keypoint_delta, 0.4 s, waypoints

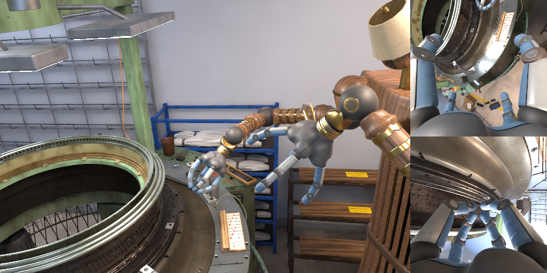R -98 789 1213, -65 63 -43, 16 -43 -89, 20, tips 0 -19 179, 20 0 179, 0 20 179, -20 0 179. L 171 487 816, -55 76 34, 57 4 82, 195, tips 0 110 179, 110 0 179, 0 -110 179, -110 0 179. Camera 996, -3 41 91, 100 7 0

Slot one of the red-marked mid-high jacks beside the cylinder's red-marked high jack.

R516496555569536475598539474t500500501i500500500m500500500r500500500 L500500500
